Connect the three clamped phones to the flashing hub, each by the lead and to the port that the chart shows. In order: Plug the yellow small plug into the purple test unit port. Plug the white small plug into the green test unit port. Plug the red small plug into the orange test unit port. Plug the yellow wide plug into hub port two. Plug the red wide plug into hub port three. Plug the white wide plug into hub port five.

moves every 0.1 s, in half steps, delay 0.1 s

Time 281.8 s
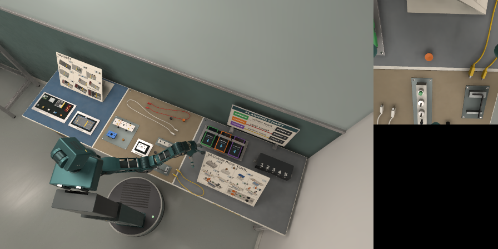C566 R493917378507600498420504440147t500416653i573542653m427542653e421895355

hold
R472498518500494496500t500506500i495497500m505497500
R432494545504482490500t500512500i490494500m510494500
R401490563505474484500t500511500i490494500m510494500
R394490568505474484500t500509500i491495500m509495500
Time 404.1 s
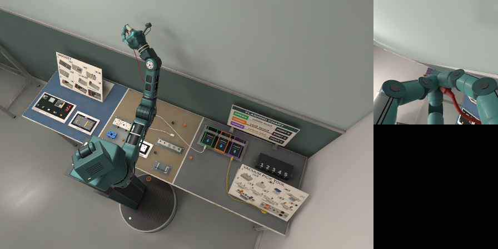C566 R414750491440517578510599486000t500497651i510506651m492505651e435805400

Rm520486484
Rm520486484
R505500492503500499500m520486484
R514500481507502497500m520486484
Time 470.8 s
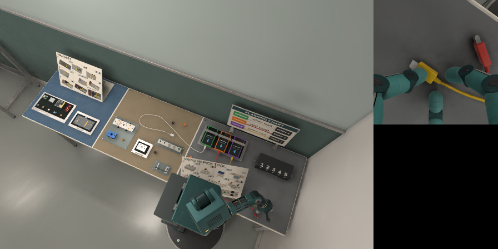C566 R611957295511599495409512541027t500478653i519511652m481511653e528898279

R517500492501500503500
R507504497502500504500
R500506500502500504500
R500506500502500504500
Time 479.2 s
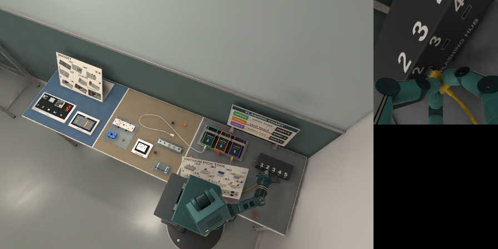C566 R621951352530570565473572436005t500498645i515509651m488507651e543894283

hold
hold
R500500500500500500500
hold
R501500503
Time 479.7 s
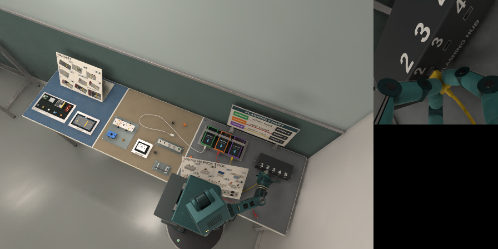C566 R621951352530570565473572436005t500499645i515509651m488507651e543894283

hold
hold
R502498504
R503496507
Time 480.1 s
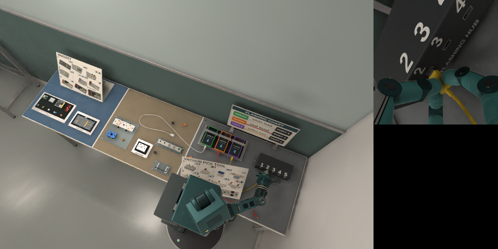C566 R621951352530570565473572436005t500499645i515509651m488507651e543894283

hold
R503496507503498499500
hold
hold
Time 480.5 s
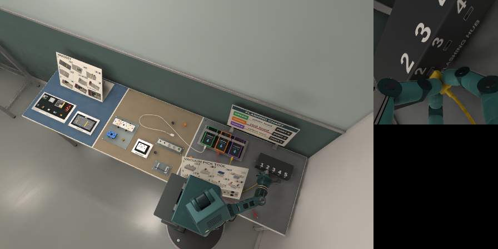C566 R621950352529570566473572436005t500499645i515509651m488507651e543894283

R504498512
R507498516
R509496520
R511496521
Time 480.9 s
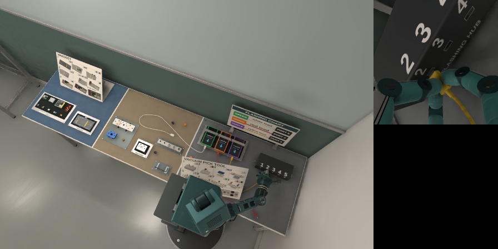C566 R621951353529569566473572436005t500499645i515509651m488507651e544894284

R511496524
R509500520
R507498516
hold
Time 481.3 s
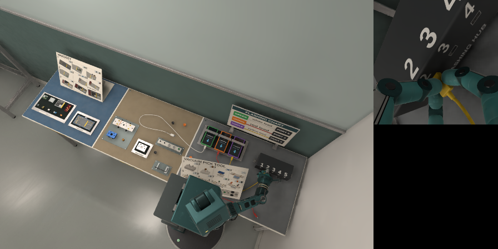C566 R622950355529569566473572436004t500500645i515509651m488507651e546893285

hold
R504498509
R501498503
R500498500t500495502i484491491m515492491
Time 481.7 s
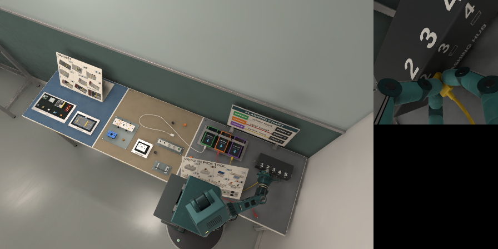C566 R622950354529569566473572436004t500499645i515509651m488507651e545893285

R498498499500500500500t500488506i494496498m504498498
R496494495t500483507i501500501m496502501
R494492491t500486506i501501501m496503501
R491486485t500490504m496502501
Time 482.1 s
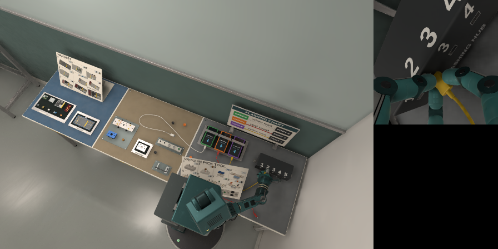C566 R622950354529569566473572436013t500490649i516509652m486508652e544894284

R489482479t500491503
R488476471m499500500
R486472470t500499500
R491482480t500502500
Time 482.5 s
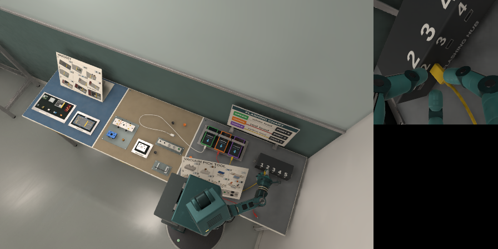C566 R620946350529569566473572436024t500479653i517510653m483510653e539895281

R497494493t500502499
hold
hold
hold
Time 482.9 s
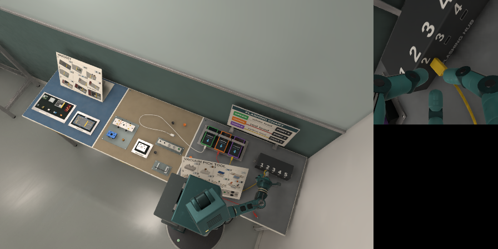C566 R618944347529569566473572436022t500480652i517510653m483510652e536896280

hold
R498492480502524497500t500497500i502501500m498501500
R496484457505550496500
R488480436507570500500m498501500
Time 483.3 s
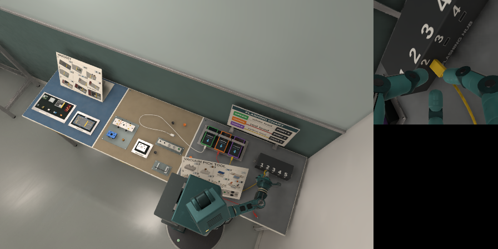C566 R619943346534569564470573438023t500480652i517510653m483510652e533897279

R486480428507578504500
R484492436504566509500
R485502453503548511500
R488504462503538511500
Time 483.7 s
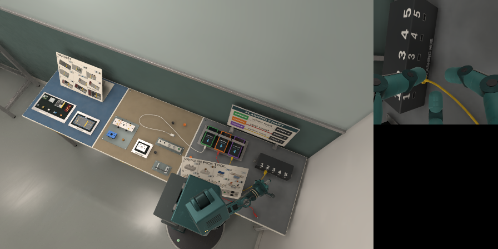C566 R617940332559568543442573463027t500478652i519511653m481511652e515899273

R490504463501536513500
R484506457499542516500
R475514442499558528500
R468520426500572538500
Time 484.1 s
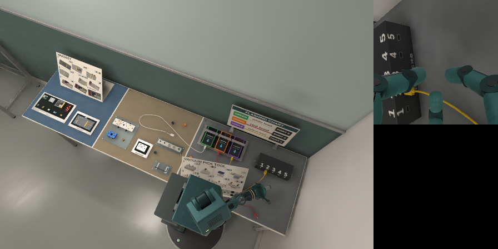C566 R614941323562574526427567483027t500477652i519511653m481511652e510898270

R469524424499578544500
R472524431496578547500
R475522437497578550500
R479518442498576553500
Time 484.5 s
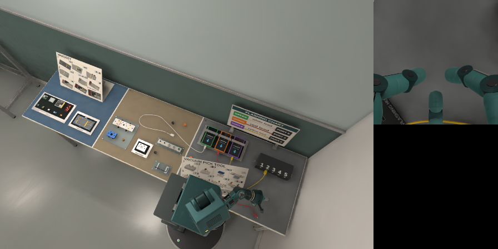C566 R607946306543590497414542528027t500477652i519511653m481511652e515899273

R483516447496574556500
R488514452491570560500
R492512460487560563500
R496508469487546555500
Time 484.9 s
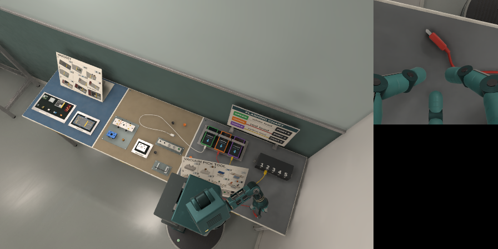C566 R601951295498598482430511570027t500477652i519511653m481511652e533897284

R500502481490526531500
R500498493495508511500
hold
R498498499
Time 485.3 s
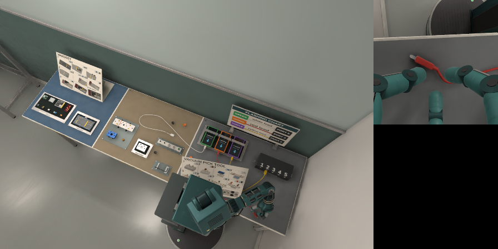C566 R600952291469593480445500584027t500477652i519511653m481511652e548891289

hold
hold
R506502499
hold
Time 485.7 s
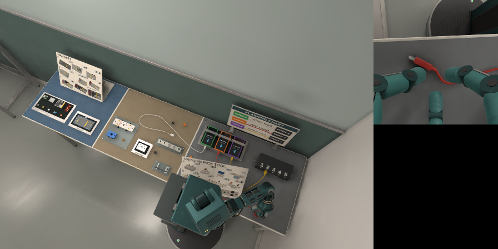C566 R599951291469593480445500583027t500477652i519511653m481511652e548891289

hold
hold
R496508495
R495516492
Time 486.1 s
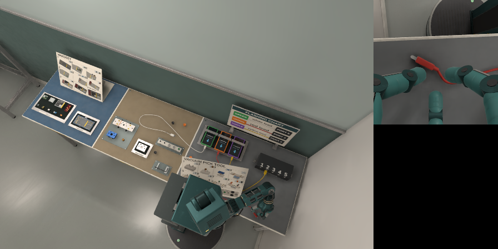C566 R600951290469593480445500583027t500477652i519511653m481511652e549891289

R495518492
R499512497
R500510500
R500510500501500498500
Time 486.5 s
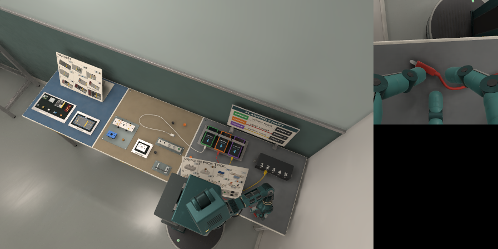C566 R599955289469593480445500583027t500477652i519511653m481511652e548892288

R495504497504500493500
R488500493508500486500
R483498489514500478500t500500501
R478500486518500471500
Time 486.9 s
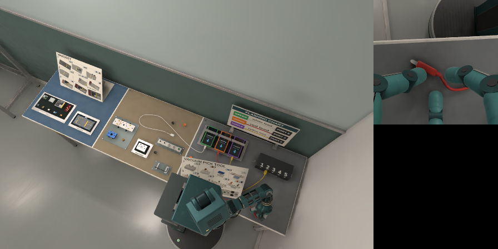C566 R599955289474595482445500583027t500478652i519511653m481511652e544893287

R475502487517500468500t500499501
R477508488514500471500
R482510491509500475500
R487510494503500480500
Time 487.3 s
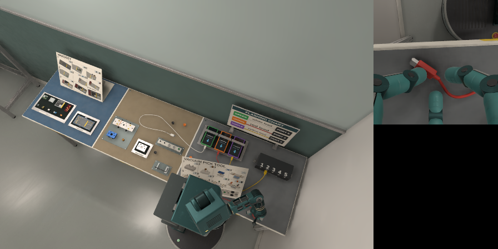C566 R595956287495600493445503583027t500478653i519511653m481511652e528898279

R494510499497500486500
R497508501493500493500
R499506502
hold
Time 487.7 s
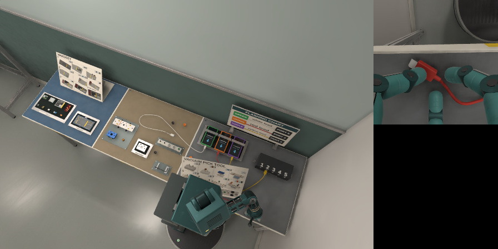C566 R593957286506600492445510583027t500478653i519511653m481511652e521899276

hold
R503500495498500499500
R507498488498502499500
R512498481498502499500
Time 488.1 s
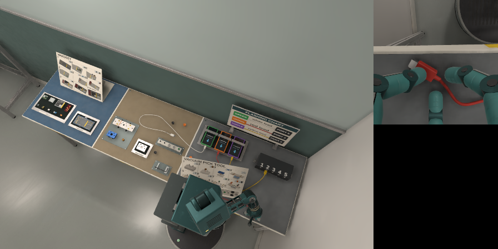C566 R594957286506599491445511583027t500478652i519511653m481511652e522899276

R514500478
R510504485502500501500
R503506495503500502500
R500506500503500502500
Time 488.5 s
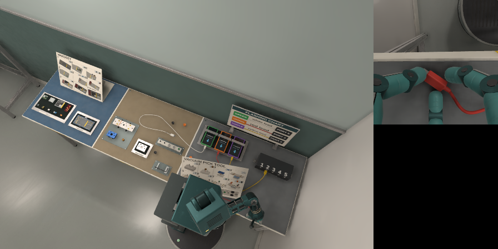C566 R596958282506599491446511584027t500478653i519511653m481511652e522899276

R499504502503500502500
hold
R500502500t500503500i497498500m502499500
Rt500505500i495497500m504498500
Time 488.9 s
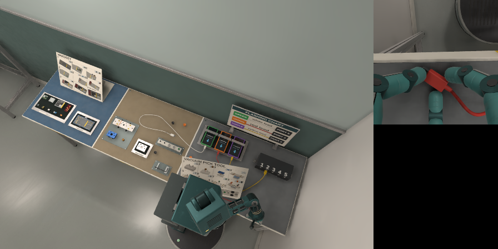C566 R596959282505600493446509584027t500478653i519511653m481511652e523899276

R500500500t500506500
Rt500500499i495497500m504498500
Ri499499500m502499500
Rt500506497i493496496m506496497
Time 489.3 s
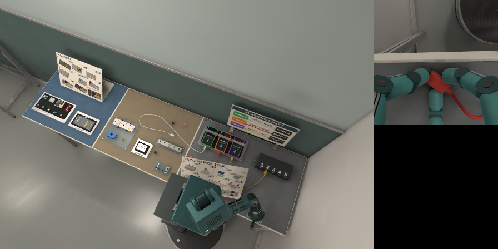C566 R596959282505600493446509584020t500481653i515509653m484509653e523899276

Rt500512496i487492492m512493493
Rt500515494i483490489m517490490
Rt500512495
R500502500
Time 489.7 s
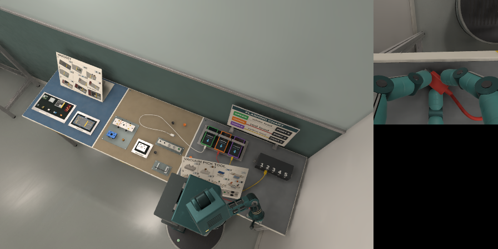C566 R596959282505600493446509584013t500487650i514508652m485509652e523899276

R500502500498498499500i484491491m515491491
R501500503485494490500
R500500507469484478500
R500498512457466464500
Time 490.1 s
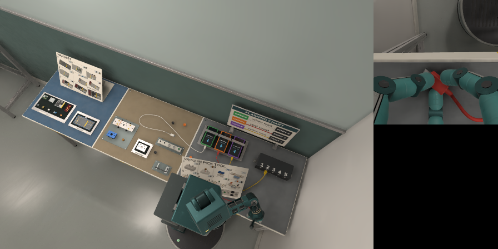C566 R596959282508599488445514582012t500489650i514508652m485508652e522899276

R500498512451450453500
R496500510453442447500
R495504508460442444500
R494504506469450448500
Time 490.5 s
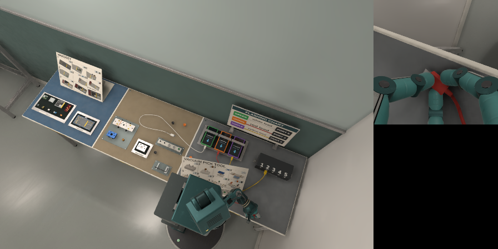C566 R597958284545582465435557550012t500489650i514508652m486508652e513899271

R495504504480460457500
R498502503490476475500
R501498503497492493500
R504480500506500513500
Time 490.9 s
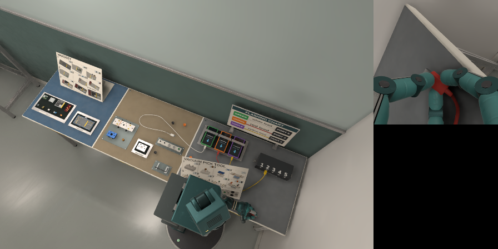C566 R597958285576558471446581521012t500489650i514508652m486508652e510898265

R503464499510502525500
R501470498507500519500
R500488500
hold
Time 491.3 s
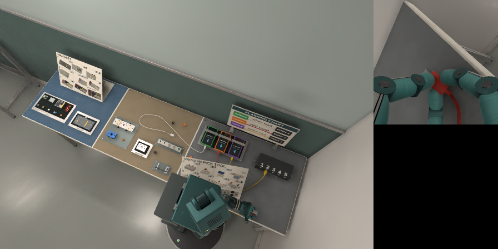C566 R597953285569568474437574524012t500489650i514508652m486508652e505897262

hold
hold
hold
R498498499
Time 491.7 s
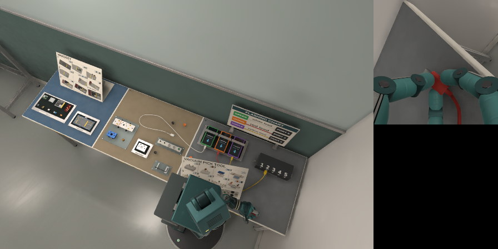C566 R597953285569568474436573524012t500489650i514508652m486508652e505897262

hold
R497500501
hold
hold
